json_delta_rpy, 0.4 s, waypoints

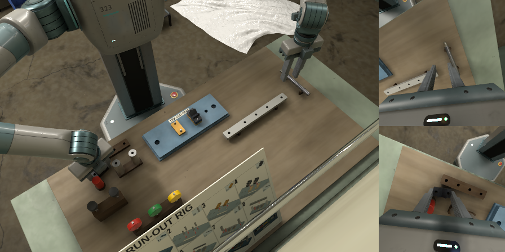R 473 -289 27, -16 -6 -98, -37 93 0, 56. L 473 460 92, 4 -5 -100, 13 99 -4, 38. Base. Camera 959 -162 977, -46 20 -87, 45 89 -4

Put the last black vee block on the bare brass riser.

{"right": {"position": {"x": 0.0, "y": -0.1, "z": 0.4}, "grip": 0.36}, "left": {"position": {"x": 0.9, "y": 36.3, "z": -11.0}, "rotation": {"roll": 2.7, "pitch": 2.0, "yaw": 15.9}}}
